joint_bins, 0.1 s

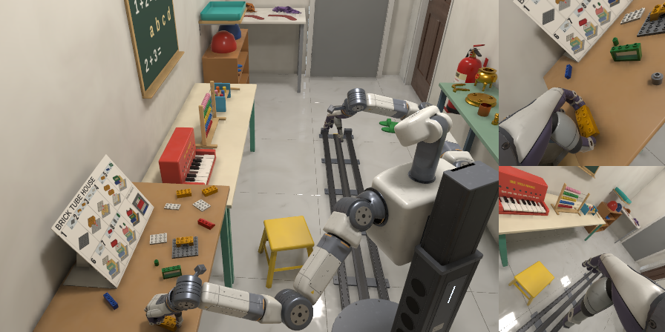R joints 100 22 -74 98 -114 99 -109, 564 -26 234, 0 0 -100, 100 0 0, 96, tips 15 -12 123, 21 106 124, 4 106 125, -13 107 122, -28 104 102. L joints -31 48 92 75 51 -85 -25, 114 834 22, 0 0 -100, -71 -70 0, 63, tips 15 -8 124, 24 -86 125, 6 -86 125, -10 -40 66, -22 -39 59. Torso joints 500. Base. Camera -669 869 1076, 77 -31 -56, -39 -92 -2

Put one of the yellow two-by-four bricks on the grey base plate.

128 128 128 128 128 128 128 255 128 128 128 128 128 128 128 128 128 128 128 128 128 128 128 128 128 128 128 128 128 128 123 127 131 128 128 126 128 128 130 128 128 128 128 128 128 128 128 128 128 128
